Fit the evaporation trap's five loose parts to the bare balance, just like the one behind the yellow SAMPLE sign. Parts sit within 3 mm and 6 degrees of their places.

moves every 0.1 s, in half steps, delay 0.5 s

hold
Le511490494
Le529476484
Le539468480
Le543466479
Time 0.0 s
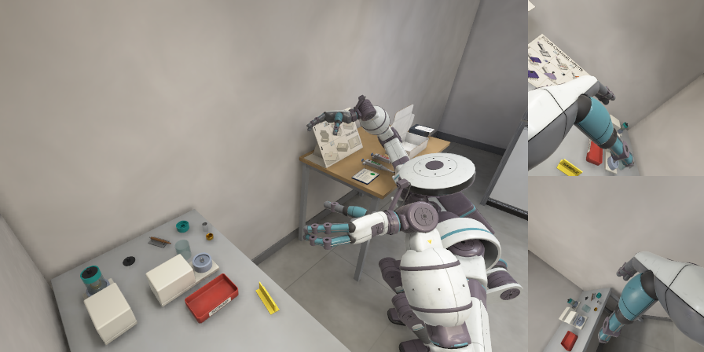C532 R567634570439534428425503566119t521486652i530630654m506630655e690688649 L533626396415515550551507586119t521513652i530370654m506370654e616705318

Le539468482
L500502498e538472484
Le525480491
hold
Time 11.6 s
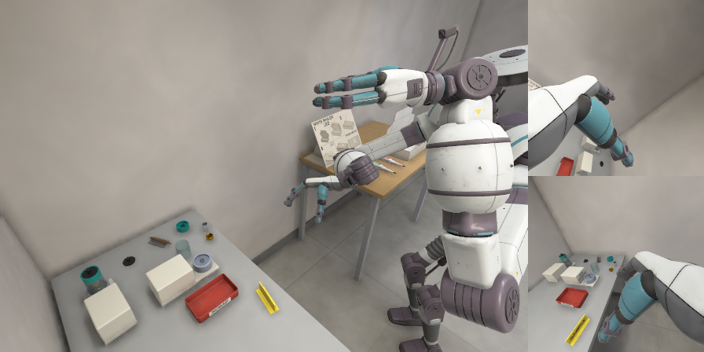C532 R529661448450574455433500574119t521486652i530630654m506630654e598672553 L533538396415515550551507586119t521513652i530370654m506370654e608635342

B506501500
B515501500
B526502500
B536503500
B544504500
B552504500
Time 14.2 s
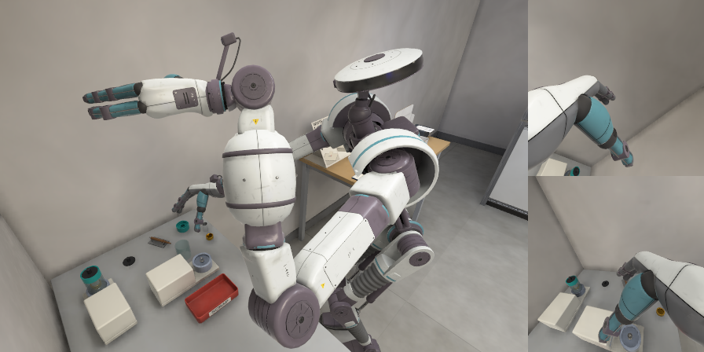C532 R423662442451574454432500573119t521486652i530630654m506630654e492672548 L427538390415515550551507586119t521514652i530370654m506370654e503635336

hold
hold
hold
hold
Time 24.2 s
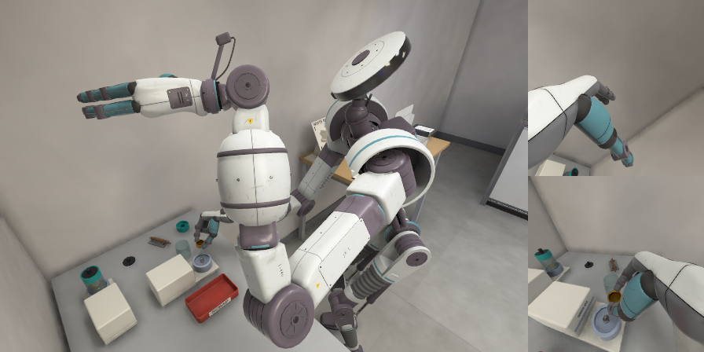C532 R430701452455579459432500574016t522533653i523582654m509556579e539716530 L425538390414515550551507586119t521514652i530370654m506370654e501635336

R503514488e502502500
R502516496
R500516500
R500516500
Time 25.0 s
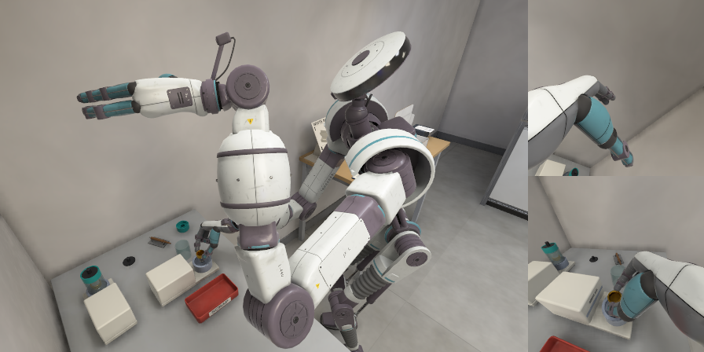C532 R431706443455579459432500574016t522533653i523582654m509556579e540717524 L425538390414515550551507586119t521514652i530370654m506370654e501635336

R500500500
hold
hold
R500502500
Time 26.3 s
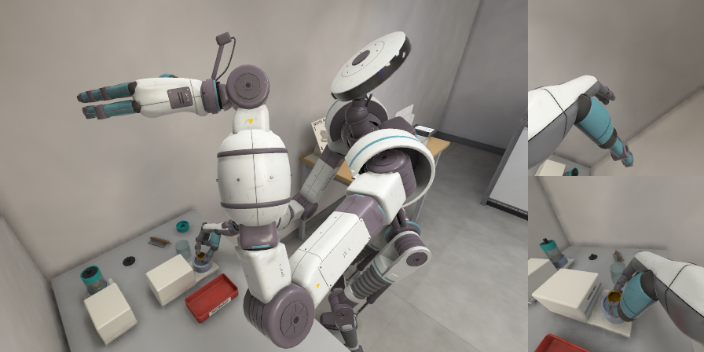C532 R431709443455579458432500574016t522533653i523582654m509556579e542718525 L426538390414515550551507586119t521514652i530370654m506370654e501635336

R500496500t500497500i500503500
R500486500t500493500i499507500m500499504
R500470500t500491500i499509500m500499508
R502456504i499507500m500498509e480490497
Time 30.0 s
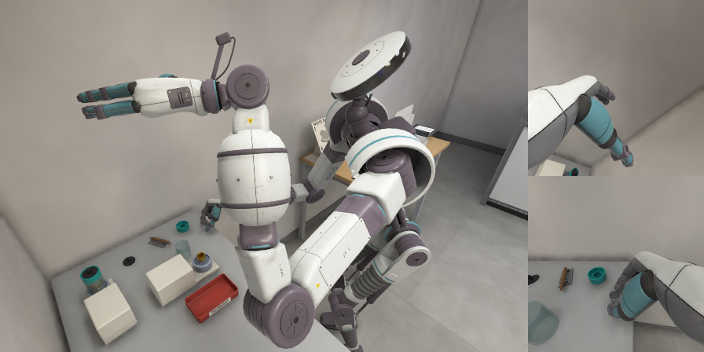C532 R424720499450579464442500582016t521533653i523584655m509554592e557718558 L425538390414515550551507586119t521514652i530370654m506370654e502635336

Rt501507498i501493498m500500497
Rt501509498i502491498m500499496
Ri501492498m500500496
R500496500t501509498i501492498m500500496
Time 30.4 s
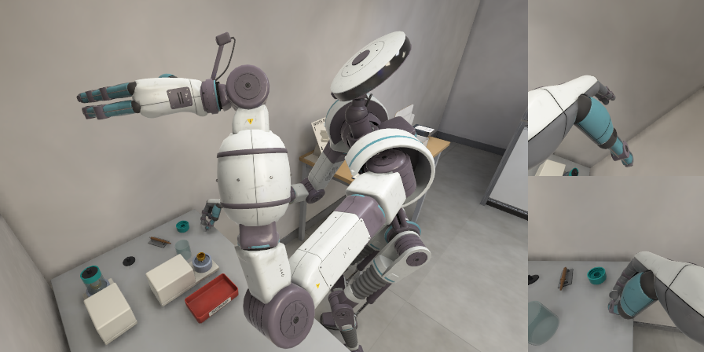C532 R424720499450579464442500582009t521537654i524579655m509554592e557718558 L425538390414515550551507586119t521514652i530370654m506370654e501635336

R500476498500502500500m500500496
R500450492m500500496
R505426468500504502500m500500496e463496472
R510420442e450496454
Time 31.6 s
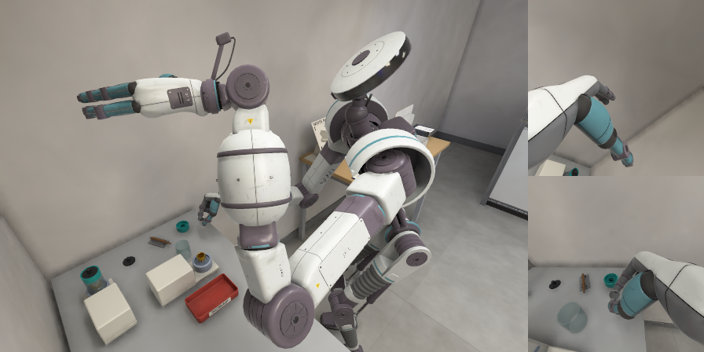C532 R426701483449578464443500582008t522538653i524578655m509554580e545717547 L425538390414515550551507586119t521514652i530370654m506370654e501635336

R505490472498492500500e491496488
hold
hold
hold
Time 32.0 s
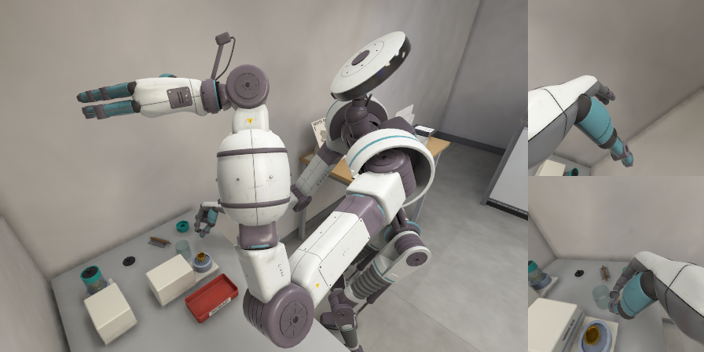C532 R428696460452579461437500577009t522538653i524578655m509556579e535714536 L425538390414515550551507586119t521514652i530370654m506370654e501635336

R503504482
R508510464
R510514456
R509516466
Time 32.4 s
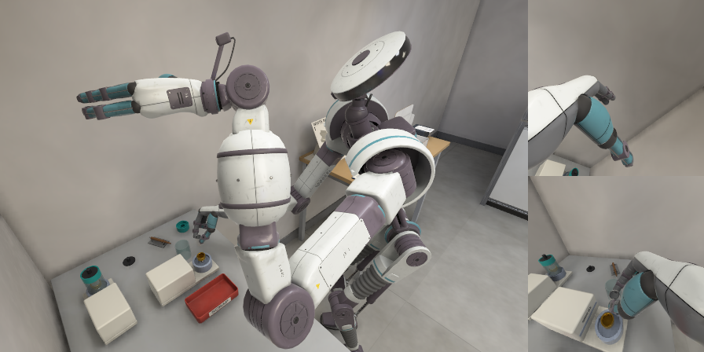C532 R429694451454579458432500574009t522538653i524578655m509556579e533713532 L425538390414515550551507586119t521514652i530370654m506370654e501635336

R507518478
R503518488e504502498
R502516496e502500504
R500516500
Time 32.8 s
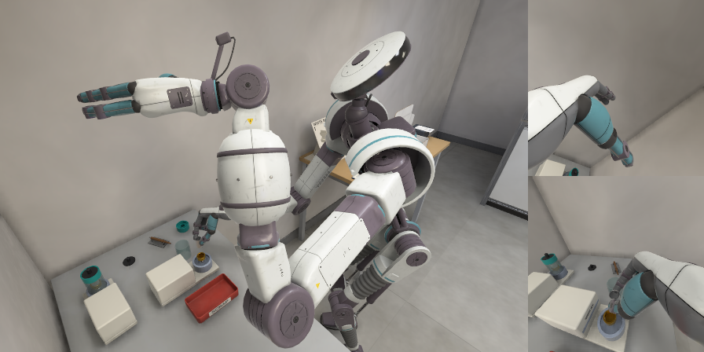C532 R430695448454578458432500574009t522538653i524578655m509556579e533714530 L425538390414515550551507586119t521514652i530370654m506370654e501635336

R500516500
R500514500
R500510500
R500508500
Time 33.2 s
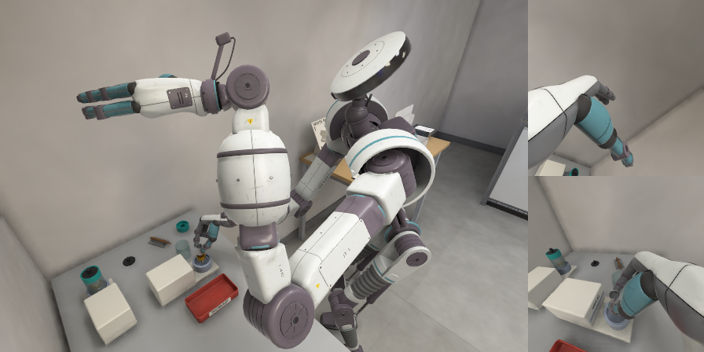C532 R431699443454578458432500574009t522538653i524578655m509556579e535715526 L425538390414515550551507586119t521514652i530370654m506370654e501635336

hold
hold
hold
Rt500504499i500496499
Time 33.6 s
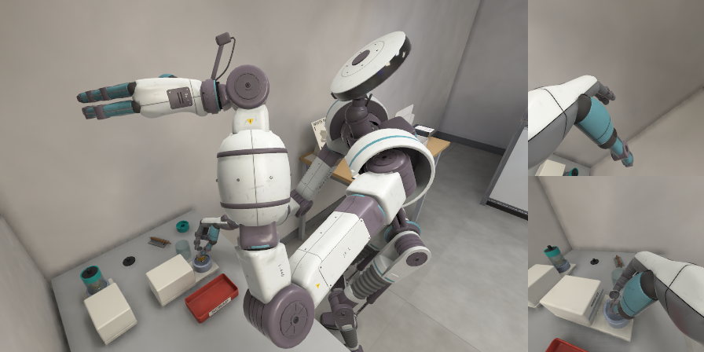C532 R431702443454579458432500574009t522538653i524578655m509556579e536715527 L425538390414515550551507586119t521514652i530370654m506370654e501635336

Rt501500500i500499500
Rt500499500i500501500
hold
Rt500499500i500501500
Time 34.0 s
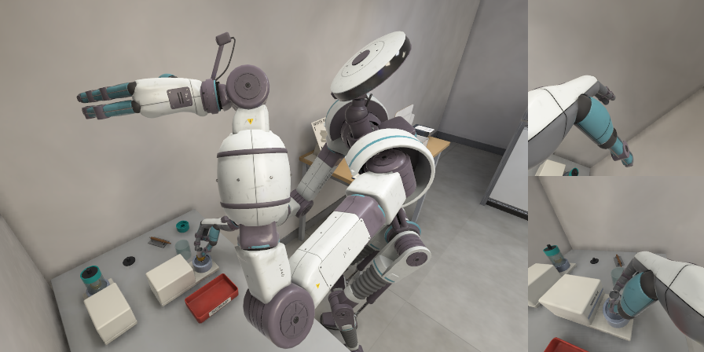C532 R431703443454578458432500574009t522538653i524578655m509556579e536715527 L425538390414515550551507586119t521514652i530370654m506370654e501635336

R500500500500498500500t500499500i500501500
R500496500t500495500i500505500m500500501
R500488500t500492500i499508500m500499506
R500472500t500489500i498511500m500498509
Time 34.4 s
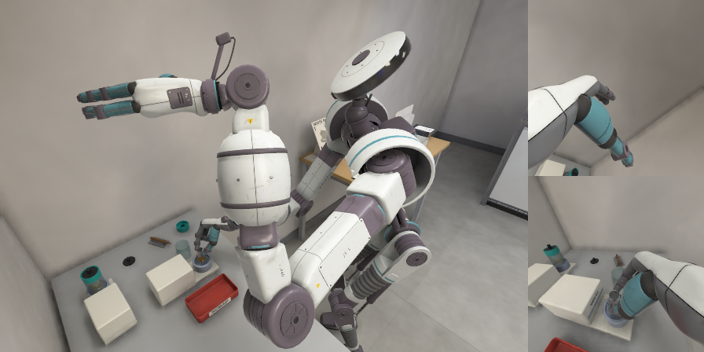C532 R431703443454578458432500574011t522537653i523579655m509556579e536715527 L425538390414515550551507586119t521514652i530370654m506370654e501635336

R500456502t500489500i498511500m500499509e478490493
R505438520t500489500i499511500m500500507e474488505
R506432542500498500500t500489500i500511500e479488521
R497444570498496500500t500489500i500511500m499500503e490492544
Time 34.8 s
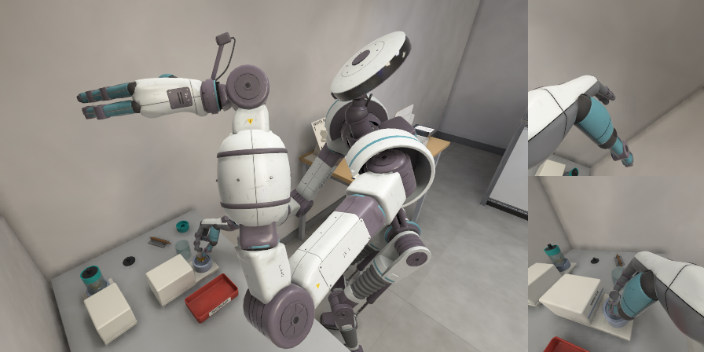C532 R431703443455578458432500573014t521535653i523581655m509556579e536715528 L425538390414515550551507586119t521514652i530370654m506370654e501635336

R482468587498496502500t500489500i500511500e499494564
R466504594t500490500i500509500m500500501e500490588
R456532584498498502500t500494500e508490592
R451558568498498502500e519496575
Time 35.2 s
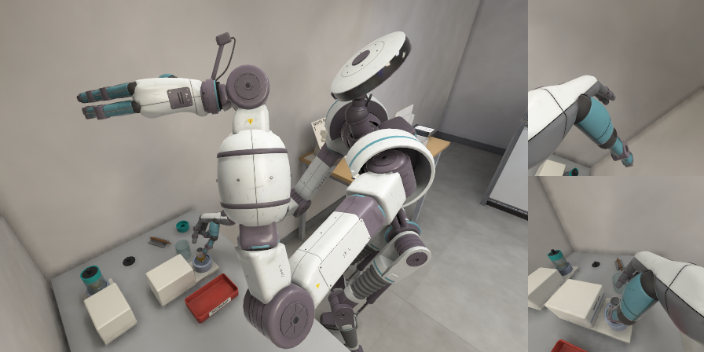C532 R432694444455578458432500573033t521521653i521595655m509554590e533714527 L425538390414515550551507586119t521514652i530370654m506370654e501635336

R456570546498498502500e526504549
R463566522e521506523
R474552503e514506507
R486530495
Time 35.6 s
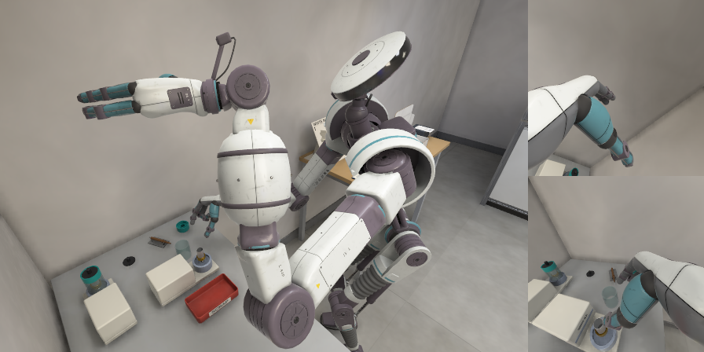C532 R429687460455578456430500571054t521508653i521609655m508554593e532712539 L426538390415515550551507586119t521514652i530370654m506370654e501635336

hold
hold
hold
R481518485t500502500
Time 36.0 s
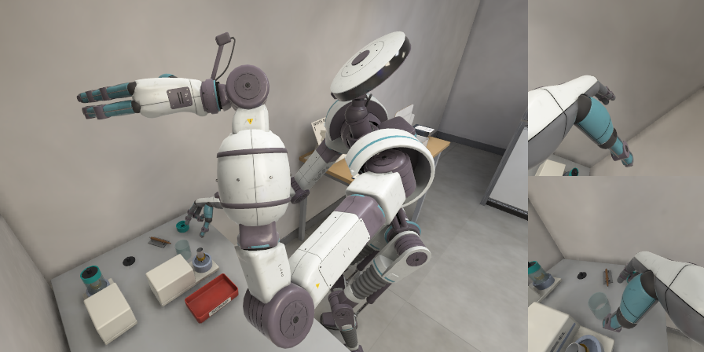C532 R420700470455577454429500570057t521505653i521611655m509554593e535712550 L425538390414515550551507586119t521514652i530370654m506370654e501635336

R465534469t500505500i500497500
R458542462e481496471
R462538466t500504500i500497500e474488491
R469532471t500504500i500497500e466480505
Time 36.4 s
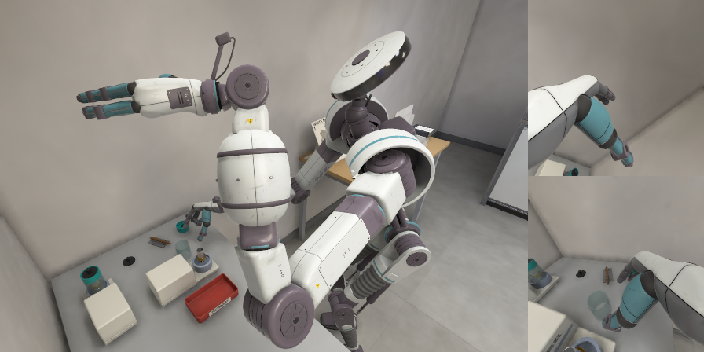C532 R418703470455577454429500571058t521505653i521611655m509554593e536712550 L425538390414515550551507586119t521514652i530370654m506370654e501635336

R477524481t500504500i500497500e474486505
R487514489t500504500i500497500
R498506494498498500500t500504500i500497500
Rt500504500i500497500
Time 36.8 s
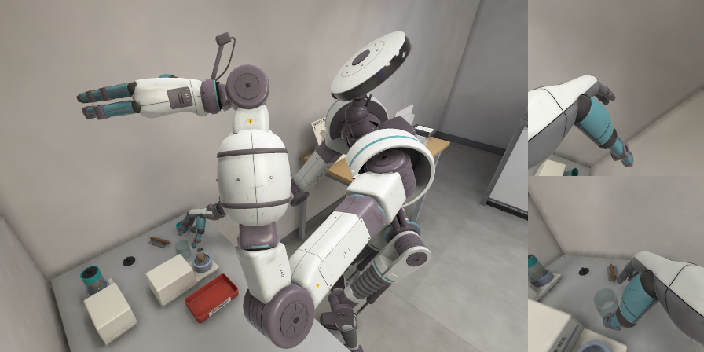C532 R411710464455577455429500571052t521509653i521609655m509554593e534712546 L425538390414515550551507586119t521514652i530370654m506370654e501635336

Rt500504500i500497500
Rt500503500i500496500
Rt500503500i500496500
Rt500503500i500496500
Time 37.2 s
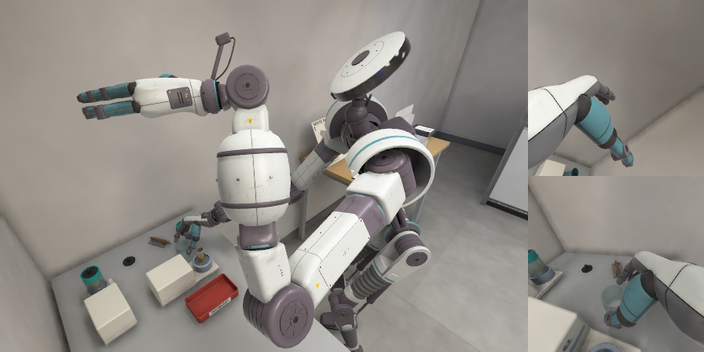C532 R407714460455577454429500571046t521514653i521605655m509554593e528709545 L425538390414515550551507586119t521514652i530370654m506370654e501635336

Rt500503500i500495500
Rt500503500i500495500
Rt500504500i500495500
Rt500501500i500498500
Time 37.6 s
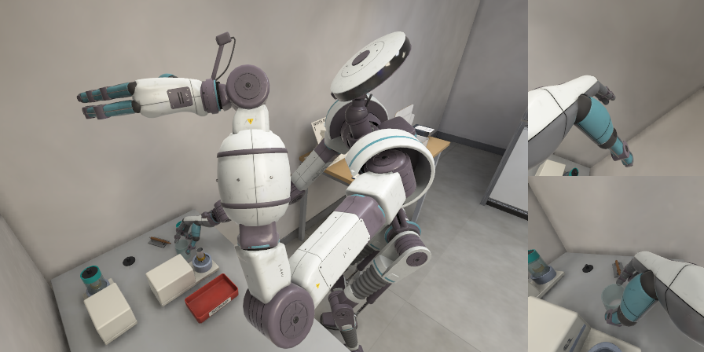C532 R407714460455576454429500570040t521518653i522601655m509554593e529709546 L425538390414515550551507586119t521514652i530370654m506370654e501635336

Rt501504499i501495499m500500498
Rt501508499i501491499m500499496
Rt501509499i501491499
R500496500t501510499i501490499m500500496
R500480500t501511499m500500496
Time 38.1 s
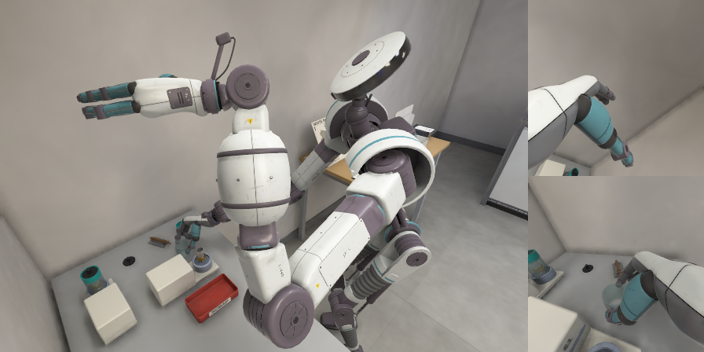C532 R407714460455576454429500570035t521520653i521596655m509554593e529709546 L425538390414515550551507586119t521514652i530370654m506370654e501635336

R500458500m500500496
R510434498500498500500m500500496e480486503
R522418495e476484503
R536412488m500500496e476484499
R547418476500502500500e462474504
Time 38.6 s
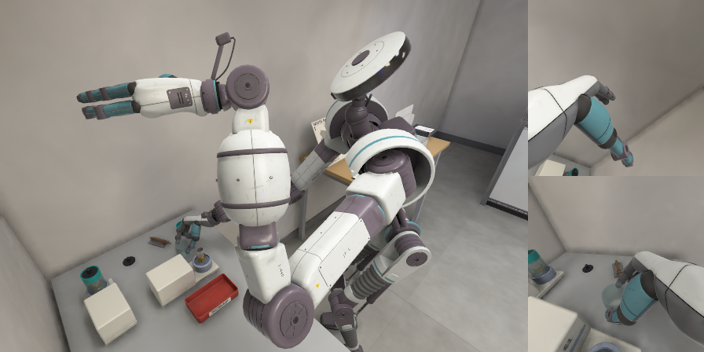C532 R407714460455576454429500570033t521521653i522594655m509554588e529709546 L425538390414515550551507586119t521514652i530370654m506370654e501635336

R554426462502506500500e460474490
R552436454502508500500m500501498e466484465
R544458454500506498500e484498453
R532480463500506498500e492502460
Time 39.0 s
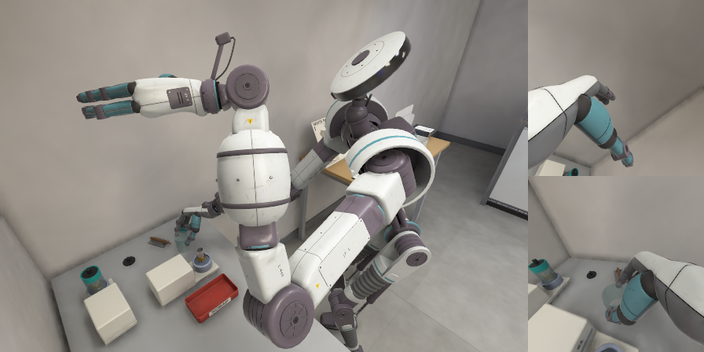C532 R410700460455576453428500569033t521521653i522595655m509554583e525707546 L425538390414515550551507586119t521514652i530370654m506370654e501635336

R517492479
hold
hold
hold
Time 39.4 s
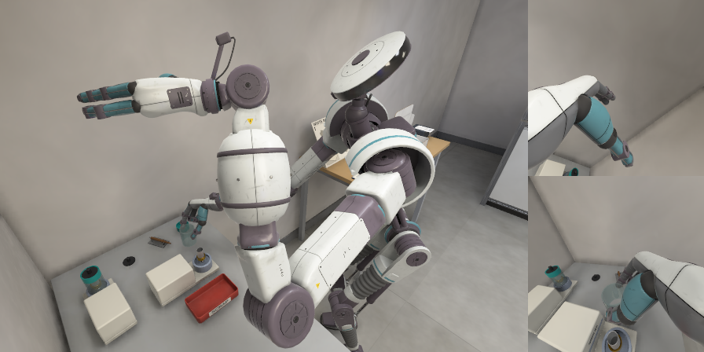C532 R421686452453576455431499572033t521521653i522595655m509554580e519703543 L425538390414515550551507586119t521514652i530370654m506370654e501635336

R519502485
R535506470
R539510466
R527514475
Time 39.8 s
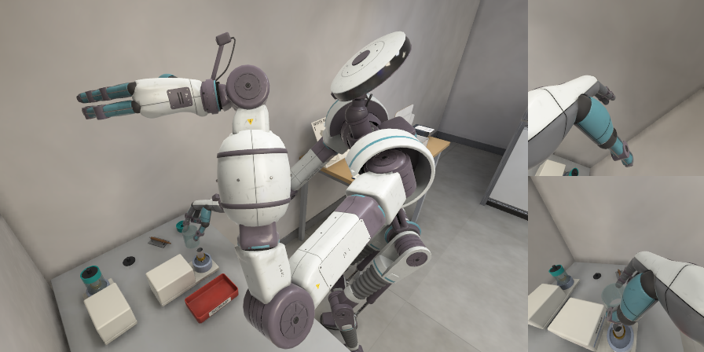C532 R424684448452576456432500574033t521521653i522595655m509555579e518703538 L425538390414515550551507586119t521514652i530370654m506370654e501635336

R517528485e514510499
R510544492e518512509
R504554498e523514513
R502552498e522514511
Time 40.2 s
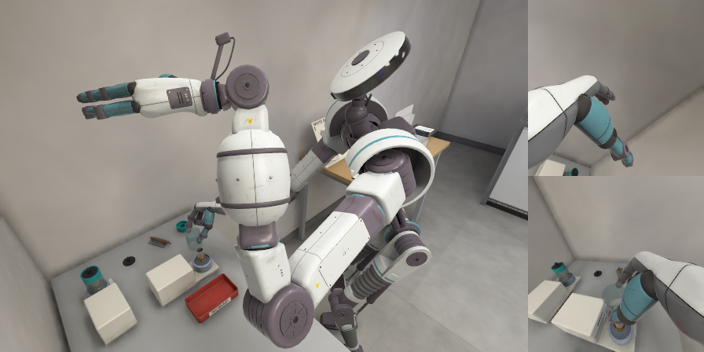C532 R428685445452576456432500574033t521521653i522595655m509555579e519704536 L425538390414515550551507586119t521514652i530370654m506370654e501635336

R500542500
R500530500
R500522502
R500518502
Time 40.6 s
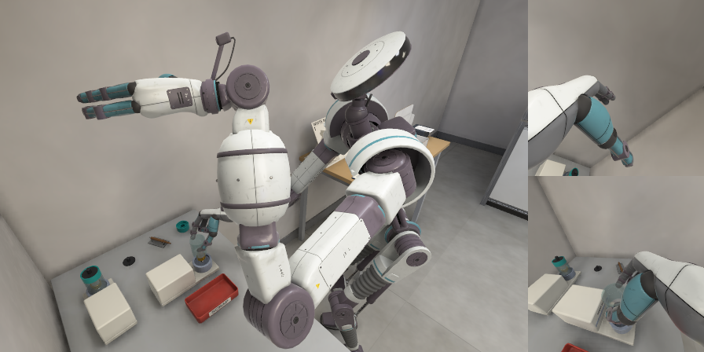C532 R431692442452576456432500574033t521521653i522595655m509555579e522707535 L425538390414515550551507586119t521514652i530370654m506370654e501635336

R500514500
R500512500
R500508500
R500506500
